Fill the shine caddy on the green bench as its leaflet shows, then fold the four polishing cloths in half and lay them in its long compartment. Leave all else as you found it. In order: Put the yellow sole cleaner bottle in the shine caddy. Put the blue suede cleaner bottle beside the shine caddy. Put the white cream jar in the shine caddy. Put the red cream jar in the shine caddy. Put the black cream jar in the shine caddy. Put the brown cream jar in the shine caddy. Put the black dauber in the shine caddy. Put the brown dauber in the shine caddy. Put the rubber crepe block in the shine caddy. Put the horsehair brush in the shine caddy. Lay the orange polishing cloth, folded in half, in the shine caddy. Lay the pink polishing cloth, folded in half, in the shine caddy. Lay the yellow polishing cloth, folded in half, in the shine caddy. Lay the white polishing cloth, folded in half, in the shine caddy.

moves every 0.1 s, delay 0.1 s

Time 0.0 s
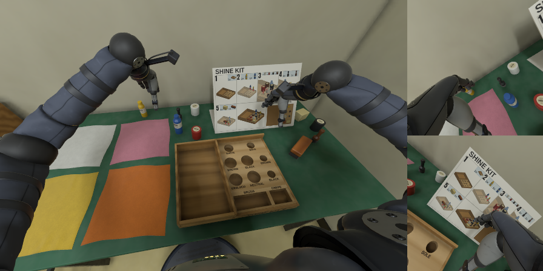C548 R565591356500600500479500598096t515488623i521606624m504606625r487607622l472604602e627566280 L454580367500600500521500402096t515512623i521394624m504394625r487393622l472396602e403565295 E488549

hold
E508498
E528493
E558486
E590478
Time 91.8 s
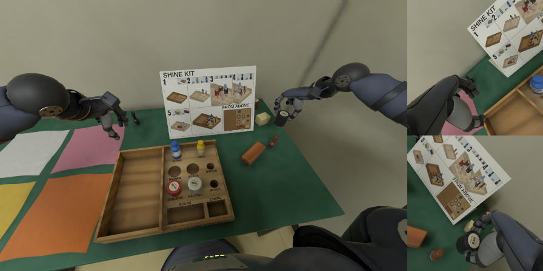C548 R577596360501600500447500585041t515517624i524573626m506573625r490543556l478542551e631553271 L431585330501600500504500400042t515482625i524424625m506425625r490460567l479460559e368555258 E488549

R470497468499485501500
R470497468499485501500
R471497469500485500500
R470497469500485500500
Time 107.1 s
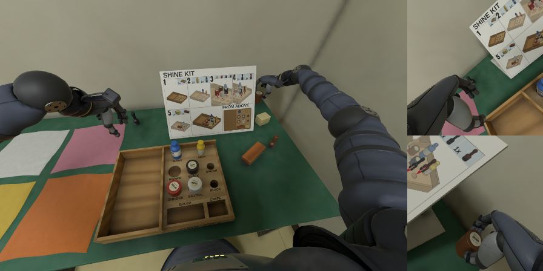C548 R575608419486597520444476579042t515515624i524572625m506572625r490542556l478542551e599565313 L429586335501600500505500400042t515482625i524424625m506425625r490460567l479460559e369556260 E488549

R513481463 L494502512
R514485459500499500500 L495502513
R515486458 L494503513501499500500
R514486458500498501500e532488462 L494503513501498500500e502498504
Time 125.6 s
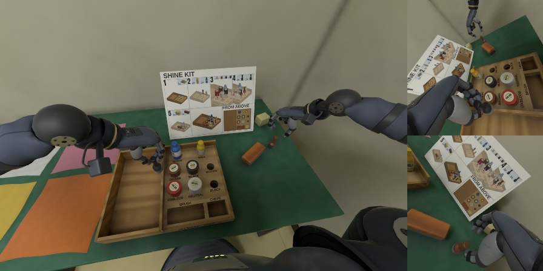C548 R576608351500600500447500585042t515518624i523575625m506576625r490540566l479539560e633552264 L463594308500600501421500438011t515468625i523441625m506443625r490458558l479459553e370561261 E488549

L544500496500509499500e526499538
L544501496500509499500
L544501496500508500500
L544500496500508500500
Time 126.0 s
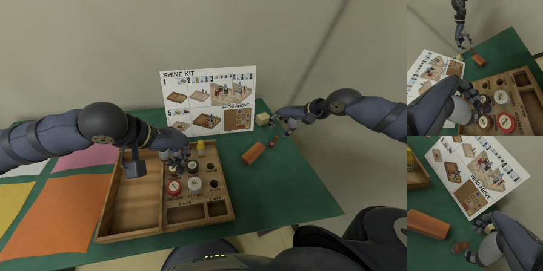C548 R576608351500600500447500585042t515518624i523575625m506576625r490540566l479539560e633552264 L482593306500600500414500449011t515468625i523441625m506443625r490458558l479459553e381560278 E488549

L544501496500509500500
L542503496500509499500
L539505496500508499500
L531510496500506499500
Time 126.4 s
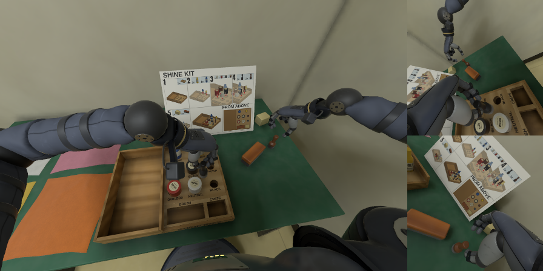C548 R576608351500600500447500585042t515518624i523575625m506576625r490540566l479539560e633552264 L503595304500600500407500462011t515468625i523441625m506443625r490458558l479459553e401561294 E488549

L519518498
L509522499501502500500
L503523500
L500519500500500499500
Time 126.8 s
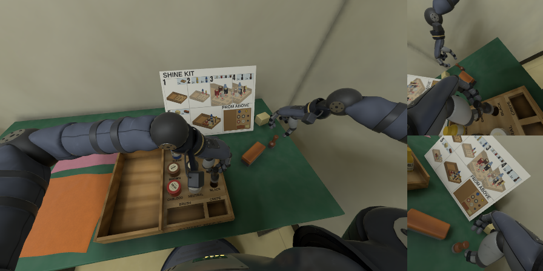C548 R576608351500600500447500585042t515518624i523575625m506576625r490540566l479539560e633552264 L508603303500600500406500466011t515468625i523441625m506443625r490458558l479459553e406567296 E488549

L499515500
L500509499
hold
hold
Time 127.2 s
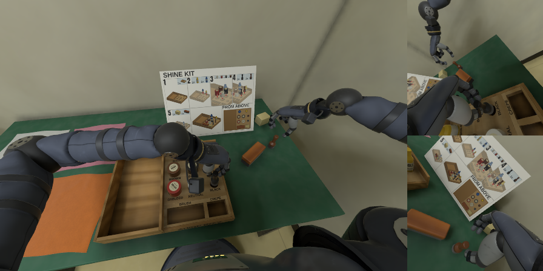C548 R576608351500600500447500585042t515518624i523575625m506576625r490540566l479539560e633552264 L508608303501600500406501465011t515468625i523441625m506443625r490458558l479459553e405570295 E488549

L500500500
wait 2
L499500500
L499501500
L499502499
L499502499
L499503500
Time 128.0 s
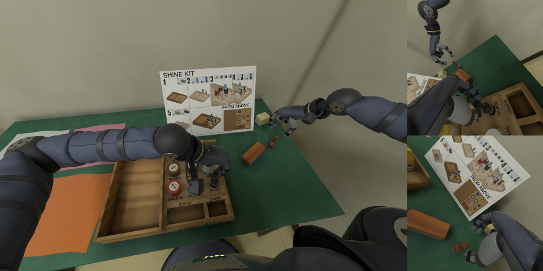C548 R576608351500600500447500585042t515518624i523575625m506576625r490540566l479539560e633552264 L508608303501600500406501465011t515468625i523441625m506443625r490458558l479459553e405570294 E488549

L500504500
L500504500
L500503500
L500503500
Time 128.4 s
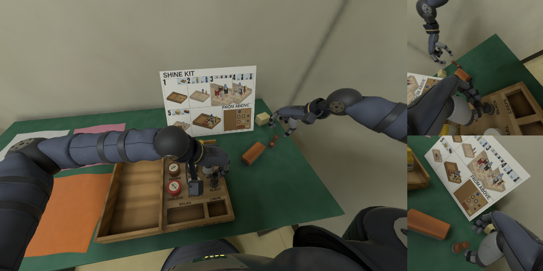C548 R576608351500600500447500585042t515518624i523575625m506576625r490540566l479539560e633552264 L508610303501600500406501465011t515468625i523441625m506443625r490458558l479459553e405571294 E488549

hold
L500502499
hold
hold
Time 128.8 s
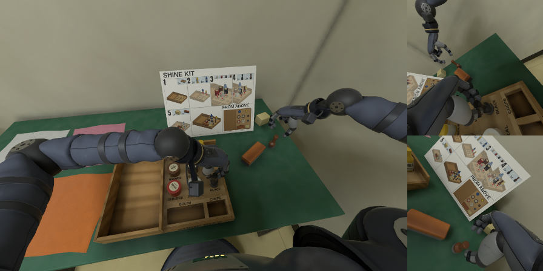C548 R576608351500600500447500585042t515518624i523575625m506576625r490540566l479539560e633552264 L508611303501600500406501465011t515468625i523441625m506443625r490458558l479459553e405572294 E488549

hold
L499501500
L499503500e499497500
L500505500e500499500
L500505501
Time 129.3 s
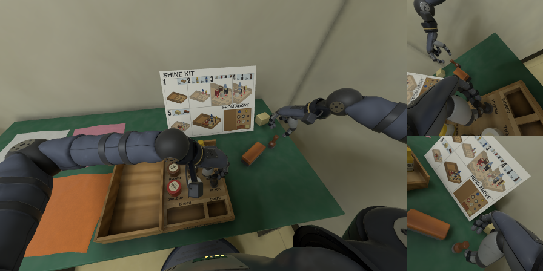C548 R576608351500600500447500585042t515518624i523575625m506576625r490540566l479539560e633552264 L508612303501600500406501465011t515468625i523441625m506443625r490458558l479459553e405572294 E488549

L500506500
L500506500
L500505500
L500504500
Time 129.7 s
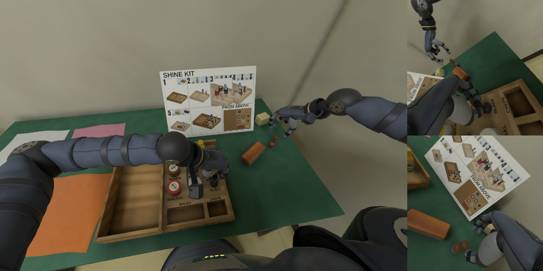C548 R576608351500600500447500585042t515518624i523575625m506576625r490540566l479539560e633552264 L508614303501600500406501465011t515468625i523441625m506443625r490458558l479459553e405573294 E488549

hold
hold
hold
Lt500497499i500501500m500503499
Lt499500500i500501500m500501500
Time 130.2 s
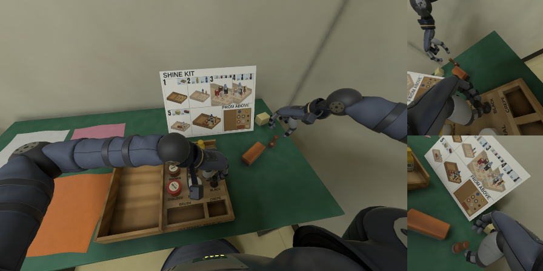C548 R576608351500600500447500585042t515518624i523575625m506576625r490540566l479539560e633552264 L508615303501600500406501465011t515468625i523441625m506443625r490458558l479459553e405574293 E488549

Lt500501500i500498500m500498500
Lt500502500i500497500m500497500
Lt500504500i500495500m500496500
Lt500507500i500492500m500490500r500500502l500500502
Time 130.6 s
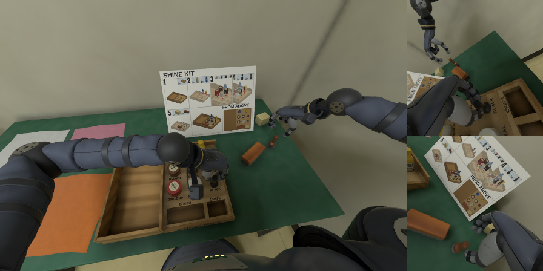C548 R576608351500600500447500585042t515518624i523575625m506576625r490540566l479539560e633552264 L508615303501600500406501465017t515471625i524438625m506439626r490458558l479459553e405574293 E488549

Lt500509500i500490500m500488500l500501504
Lr500503504
Lt501503500r500502504l500501504
Ll501501503
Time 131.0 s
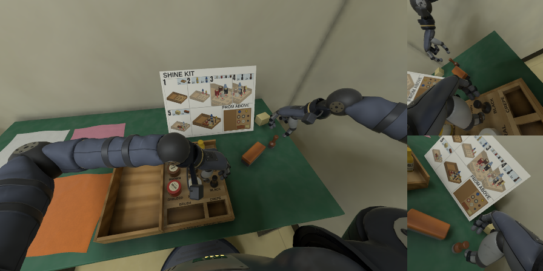C548 R576608351500600500447500585042t515518624i523575625m506576625r490540566l479539560e633552264 L508615303501600500406501465036t515479625i524428625m506428626r490460563l478460557e405574293 E488549

Lr500500502
Lr500500502
Lr500500502
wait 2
R500500500 L500495499
R500501500 L500489499
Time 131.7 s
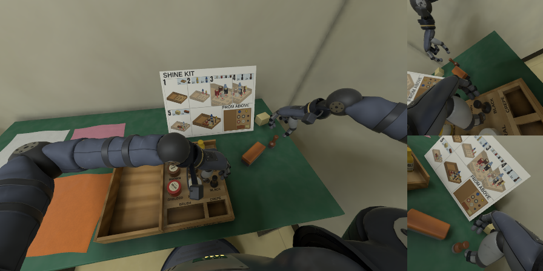C548 R576608351500600500447500585042t515518624i523575625m506576625r490540566l479539560e633552264 L508615303501600500406500465036t515479625i524428625m506428626r490460566l479461559e405573294 E488549

L500482500
R500502500 L499477500500500501500
R500502500 L498472500
R500503500 L495469501500498500500
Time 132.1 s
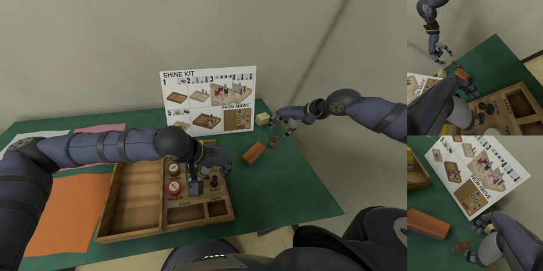C548 R576608351500600500447500585042t515518624i523575625m506576625r490540566l479539560e633552264 L508608303500600500406500465036t515479625i524428625m506428626r490460566l479461559e405569295 E488549

R501503500 L483472503500495500500
R501503500 L469478505500491500500
R500503499 L459484506500488500500
R499503499 L454488507500487500500
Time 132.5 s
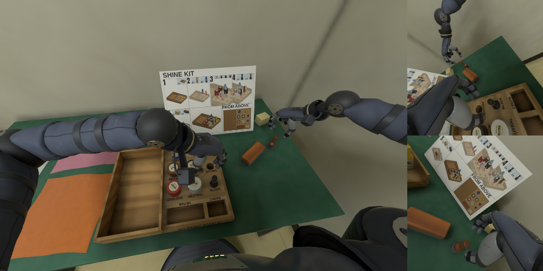C548 R576610351500600500447500585042t515518624i523575625m506576625r490540566l479539560e633552264 L499596304500600500410500456036t515479625i524428625m506428626r490460566l479461559e395562290 E488549

R500504500 L453490508500487500500
R501504500 L454490508500486501500e465489469
R501504500 L453490508499486501500
R501504500 L453490508499486501500
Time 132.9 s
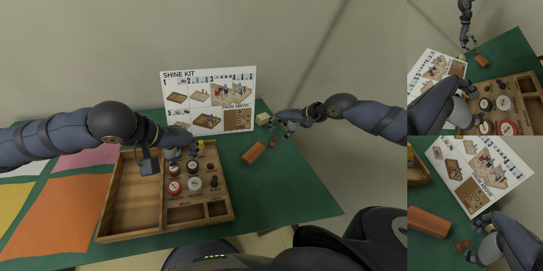C548 R576611351500600500447500585042t515518624i523575625m506576625r490540566l479539560e633552264 L481592307500600501419500441036t515479625i524428625m506428626r490460566l479461559e383559280 E488549

R500504500 L453491508500486500500
R500504500 L454492509500485500500
R500504500 L455495510500484501500
R500504500 L456496512500484501500
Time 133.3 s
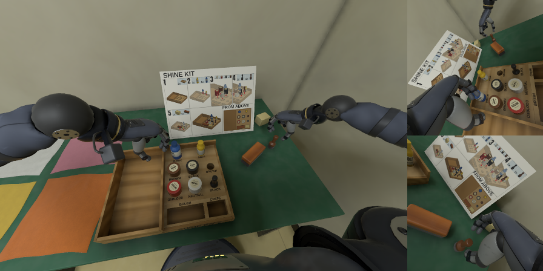C548 R577613351500600500447500585042t515518624i523575625m506576625r490540566l479539560e633552265 L461588311500600500434500425036t515479625i524428625m506428626r490460566l479461559e371557265 E488549

R500503500 L456497512500484500500
R500503500 L455498512500483500500
R500504500 L455498512500483501500
R500504500 L456498512500483501500
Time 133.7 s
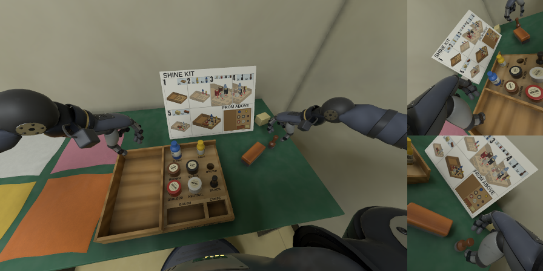C548 R576615351500600500447500585042t515518624i523575625m506576625r490540566l479539560e633552265 L442587316500600500454500411036t515479625i524428625m506428626r490460566l479461559e365556251 E488549

R500503500 L461498512500485500500
R500503500 L466498510500487500500
R500503500 L471498508500489500500e497495488
R500502500 L476499507500491501500
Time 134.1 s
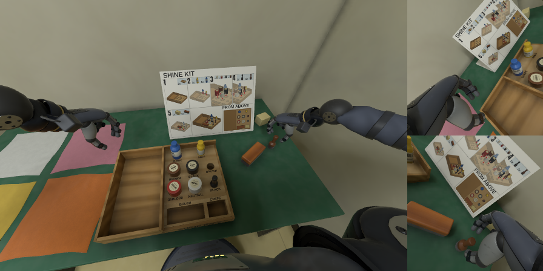C548 R576617351500600500447500585042t515518624i523575625m506576625r490540566l479539560e633552265 L423586322500600500477500403036t515479625i524428625m506428626r490460566l479461559e362555241 E488549

L483499505500493501500
R500501500 L488499503500495500500
hold
L498500500
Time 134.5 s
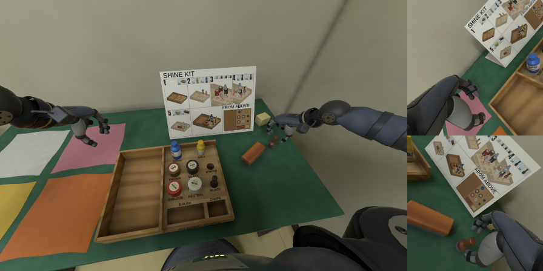C548 R576617351500600500447500585042t515518624i523575625m506576625r490540566l479539560e633553265 L416585324500600500486500401036t515479625i524428625m506428626r490460566l479461559e361555240 E488549

L500500500
hold
Rt500504500i500496500m500496500
Rt500505500i500495500m500495500
Rt500505500i500495500m500495500
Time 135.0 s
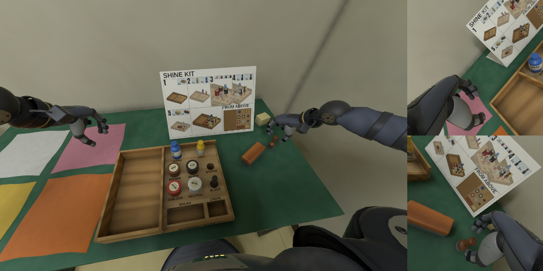C548 R576617351500600500447500585039t515520624i523573625m506574625r490540566l479539560e633553266 L416585324500600500486500401036t515479625i524428625m506428626r490460566l479461559e361555240 E488549

Rt500504500i500495500m500495500
Rt500504500i500495500m500495500
Rt500504500i500495500m500495500
Rt500504500i500495500m500495500
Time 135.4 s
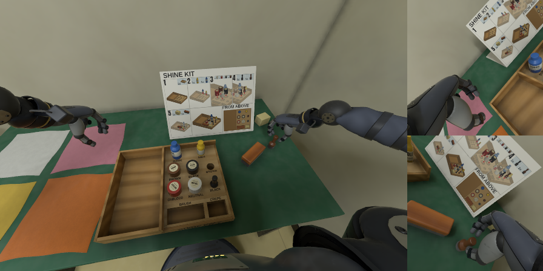C548 R576617351500600500447500585026t515526624i523566625m506566625r490540566l479539560e633553266 L416585324500600500486500401036t515479625i524428625m506428626r490460566l479461559e361555240 E488549

Rt500504500i500495500m500495500
Rt500504500i500495500m500495500
Rt500505500i500495500m500495500
Rt500505500i500495500m500495500
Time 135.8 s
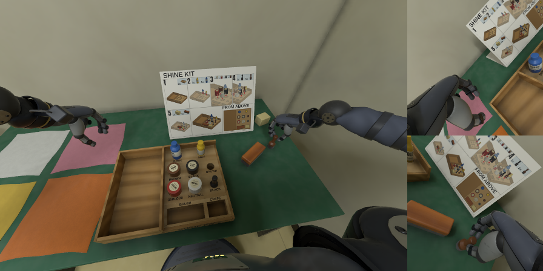C548 R576617351500600500447500585016t515530624i524561625m506561625r490540566l479539560e633553266 L416585324500600500486500401036t515479625i524428625m506428626r490460566l479461559e361555240 E488549

Rt500505500i500495500m500495500
Rt500502499i500499499m500499499
Rt500507498i499498499m500498499r500500498l500500499
Rt501510497i499497498m500497498r500500497l501500497
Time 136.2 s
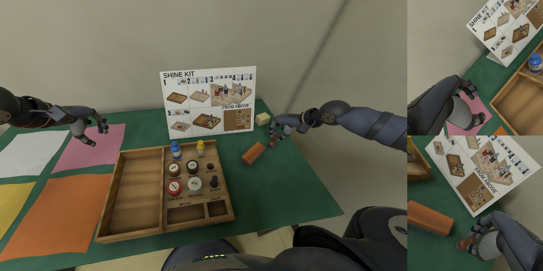C548 R576617351500600500447500585012t515531625i524558626m506558626r490540566l479539560e633553266 L416585324500600500486500401036t515479625i524428625m506428626r490460566l479461559e362555240 E488549

hold
Ri499495499m500495498r500500497l501501497
Ri499495499r500500497l501500497
hold
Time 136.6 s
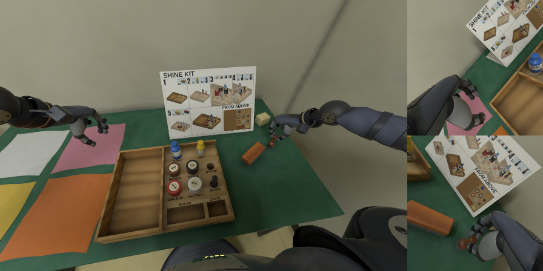C548 R576617351500600500447500585011t516533624i524558626m506558625r490540562l479539556e633553266 L416585324500600500486500401036t515479625i524428625m506428626r490460566l479461559e361555240 E488549

Rr500500497l500500498
R500496499
R500490499r499500497l500500498
R500483500
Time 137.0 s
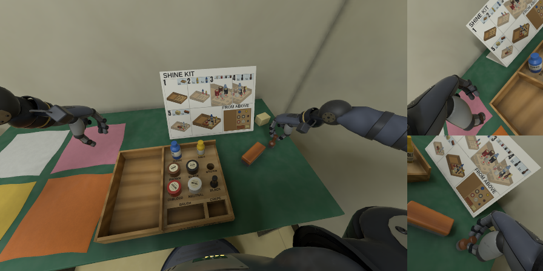C548 R576616351500600500447500585011t516532624i523558626m506558625r491540559l479539554e633552265 L416585324500600500486500401036t515479625i524428625m506428626r490460566l479461559e361555240 E488549

R500478500m500496498r500501498l500501498
R500473500
R498470499500499499500
R489472495500496500500r499501499l500501499
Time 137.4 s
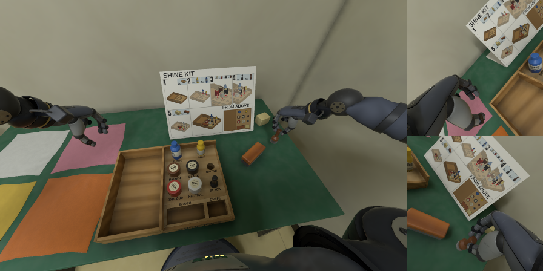C548 R577606351500600500447500585011t516532624i523558626m506558625r490541557l479540552e633551264 L416585324500600500486500401036t515479625i524428625m506428626r490460566l479461559e361555240 E488549

R480478491500493500500
R470486486499490500500
R463493483499488500500r500502499l500501500
R459498481500487500500
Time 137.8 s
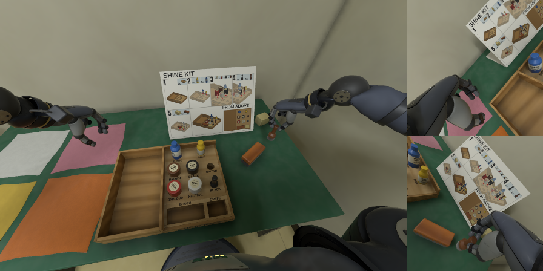C548 R564598345500600500436500576011t516532624i523558626m506558625r490542556l478541551e632552267 L416585324500600500486500401036t515479625i524428625m506428626r490460566l479461559e362555240 E488549

R459498480500486500500
R459498480500486500500
R459498481500486500500
R459499482499487500500
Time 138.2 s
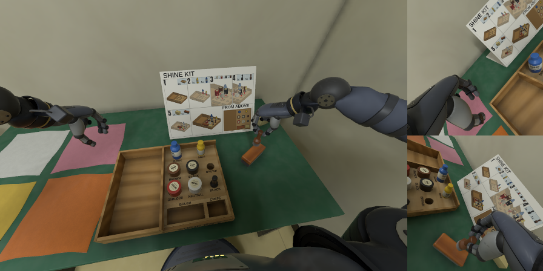C548 R549597338501600500423500564011t516532624i523558626m506558625r490543556l478542551e631554273 L416585324500600500486500401036t515479625i524428625m506428626r490460566l479461559e362555240 E488549

R459499482499488500500e488502528 Le499500500
R459499483500489501500
R458498483500490501500
R458500483500490500500
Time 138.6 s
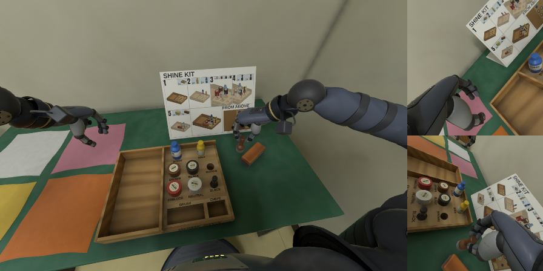C548 R531597330500600500413500549011t516532624i523558626m506558625r490543556l478542551e626556285 L416586324500600500486500401036t515479625i524428625m506428626r490460566l479461559e362555240 E488549

R458500484500490500500
R459501485500491501500e474504533
R461502485500492501500e472502531
R470508487500493501500
